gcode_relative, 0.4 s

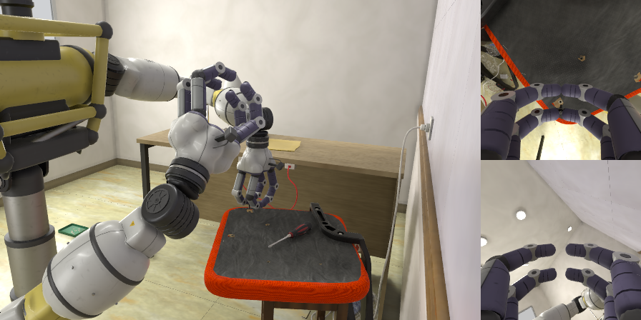R 595 84 1210, 11 72 69, 62 49 -61, 19, tips 29 -23 211, 29 22 211, -29 22 210, -29 -22 210. L 531 540 709, 0 0 -100, -34 -94 0, 0, tips 29 12 210, 29 -11 210, -29 -15 210, -29 15 210. Camera 888 -740 1274, -30 91 -28, 95 32 1

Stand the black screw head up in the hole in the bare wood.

T1 G91 G1 X0.0 Y0.0 Z0.0 A0.0 B0.0 C0.0 S19.2
T2 G91 G1 X2.5 Y0.3 Z-7.3
